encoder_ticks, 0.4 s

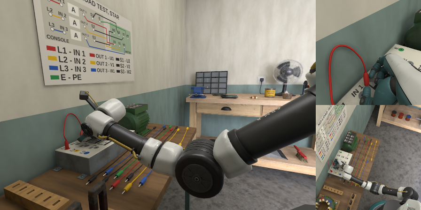R joints 52 3 64 -18 -55 83, 768 -294 78, 65 31 -69, 43 -90 0, 9, tips 17 30 107, 18 65 108, 6 44 74, -10 40 66, -21 39 60. Torso joints 246. Base. Camera 258 130 306, 39 -91 -17, -92 -39 -2
2635,2077,2777,1839,1418,2991,9,17,30,107,18,65,108,6,44,74,-10,40,66,-21,39,60,246,0,0,2048

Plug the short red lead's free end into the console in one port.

2648,2078,2755,1838,1427,2992,8,17,32,107,18,62,108,6,44,75,-10,40,66,-21,39,60,246,0,0,2048
